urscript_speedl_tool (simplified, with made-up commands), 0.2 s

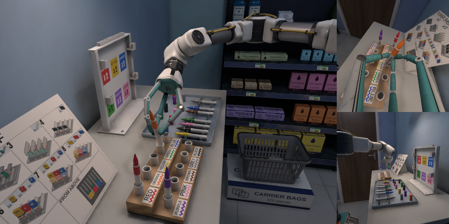R -47 346 554, -26 52 -81, -92 13 37, 9, tips 0 -17 200, 6 5 198, -7 5 198. Base. Camera 487, -1 46 89, 100 3 0

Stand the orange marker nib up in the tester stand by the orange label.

speedl(in_tool([0.081, 0.013, 0.129, 0.29, 0.38, -0.50]), a=5)
rq_move(255)
set_thumb([0.000, 0.000, 0.000])
set_index([0.000, 0.000, 0.000])
set_middle([0.000, 0.000, 0.000])
set_base([0.000, 0.000, 0.00])
